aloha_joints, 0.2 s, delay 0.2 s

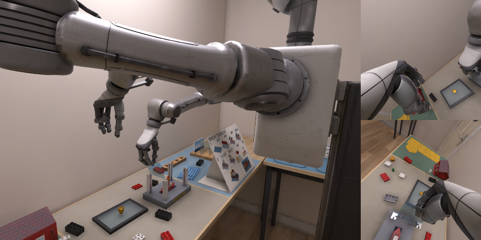R joints 71 35 -79 106 72 -62 8, 563 17 1011, -6 -28 -96, 19 94 -29, 0, tips 18 48 133, 25 62 135, 6 66 135, -11 41 63. L joints 74 81 -64 123 -111 68 -121, 543 242 1198, 0 0 -100, -100 10 0, 47, tips 13 -19 134, 26 -82 136, 7 -83 136, -11 -43 71. Torso joints 873. Base. Camera -23 701 1387, 54 -82 -21, -83 -55 2
[1.295, 1.413, -1.109, 2.146, -1.942, 1.191, -2.105, 0.46, 0.013, -0.019, 0.134, 0.026, -0.082, 0.136, 0.007, -0.083, 0.136, -0.011, -0.043, 0.071, 1.237, 0.604, -1.382, 1.858, 1.256, -1.088, 0.145, 0.00, 0.018, 0.048, 0.133, 0.025, 0.062, 0.135, 0.006, 0.066, 0.135, -0.011, 0.041, 0.063, 0.873, 0.000, 0.000, 0.000]

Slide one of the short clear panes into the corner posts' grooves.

[1.295, 1.412, -1.109, 2.146, -1.942, 1.192, -2.104, 0.46, 0.013, -0.019, 0.134, 0.026, -0.082, 0.136, 0.007, -0.084, 0.136, -0.011, -0.043, 0.071, 1.118, 0.729, -1.305, 1.929, 1.271, -0.911, 0.040, 0.00, 0.020, 0.058, 0.129, 0.024, 0.055, 0.133, 0.006, 0.064, 0.134, -0.011, 0.041, 0.064, 0.873, 0.000, 0.000, 0.000]
